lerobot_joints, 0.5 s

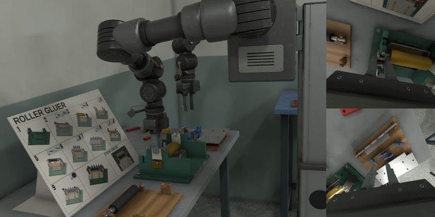R joints 96 61 -123 121 -64 -11 -5, 390 -401 161, 0 0 -100, -47 -88 0, 29. L joints 84 -2 -117 98 -64 -9 5, 412 12 106, 0 0 -100, -8 -100 0, 20. Torso joints 861. Base. Camera -8 1212 527, 30 -93 -21, -95 -29 -7
{"right_j1.pos": 96.1, "right_j2.pos": 60.6, "right_j3.pos": -123.3, "right_j4.pos": 120.7, "right_j5.pos": -64.1, "right_j6.pos": -11.2, "right_j7.pos": -5.1, "right_grip.pos": 27, "left_j1.pos": 84.3, "left_j2.pos": -1.9, "left_j3.pos": -116.8, "left_j4.pos": 98.2, "left_j5.pos": -64.2, "left_j6.pos": -9.2, "left_j7.pos": 4.9, "left_grip.pos": 19, "t1.pos": 861.5, "forward.pos": 0.0, "left.pos": 0.0, "turn_left.pos": 0.0}

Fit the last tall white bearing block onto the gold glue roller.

{"right_j1.pos": 96.1, "right_j2.pos": 60.6, "right_j3.pos": -123.3, "right_j4.pos": 120.8, "right_j5.pos": -64.1, "right_j6.pos": -11.3, "right_j7.pos": -5.1, "right_grip.pos": 27, "left_j1.pos": 83.6, "left_j2.pos": -2.0, "left_j3.pos": -117.3, "left_j4.pos": 97.5, "left_j5.pos": -63.8, "left_j6.pos": -9.8, "left_j7.pos": 4.3, "left_grip.pos": 9, "t1.pos": 861.4, "forward.pos": 0.0, "left.pos": 0.0, "turn_left.pos": 0.0}
